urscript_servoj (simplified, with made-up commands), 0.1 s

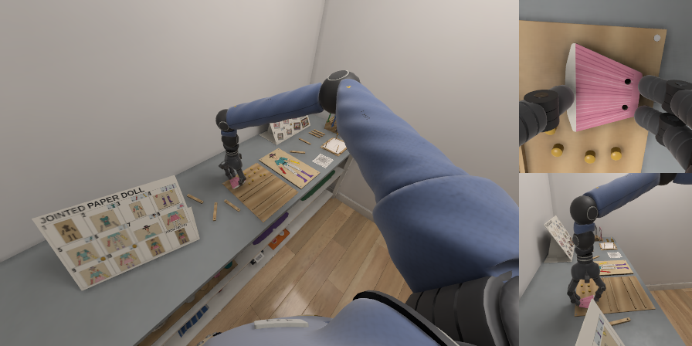R joints 94 19 -113 86 -69 6 127, 829 -44 33, 0 0 -100, 87 50 0, 56, tips 0 -40 176, 15 39 178, -15 39 178. Torso joints 716. Base. Camera 139 -23 732, 70 -16 -69, -22 -97 0
servoj([1.6475, 0.3255, -1.9732, 1.4933, -1.2042, 0.0961, 2.2199])
rq_move(161)
set_thumb([0.000, -0.040, 0.176])
set_index([0.015, 0.039, 0.178])
set_middle([-0.015, 0.039, 0.178])
set_torso([0.716])
set_base([0.000, 0.000, 0.0000])

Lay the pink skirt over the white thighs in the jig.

servoj([1.6429, 0.3252, -1.9734, 1.4924, -1.2022, 0.0914, 2.2196])
set_thumb([0.000, -0.040, 0.177])
set_index([0.015, 0.038, 0.178])
